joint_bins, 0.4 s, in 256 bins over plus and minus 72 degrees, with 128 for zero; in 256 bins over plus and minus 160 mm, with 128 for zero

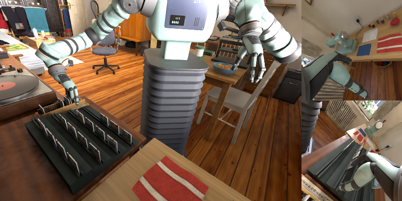R joints -30 42 28 101 110 -86 -45, 216 -495 855, 0 -1 -100, 74 68 -1, 39, tips 13 4 105, 13 75 105, 5 36 62. L joints 49 40 -42 136 93 -147 131, 389 113 1060, 0 0 -100, -100 0 0, 81, tips 13 10 103, 18 -89 104, 3 -90 105. Torso joints 329. Base. Camera 807 -256 1217, -84 15 -52, 13 99 7

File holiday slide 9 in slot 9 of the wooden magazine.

142 128 117 129 118 130 140 124 128 128 128 128 128 128 128 128 128 128 128 128 128 129 128 128 255 128 128 128 128 128 128 128 128 128 127 128 128 128
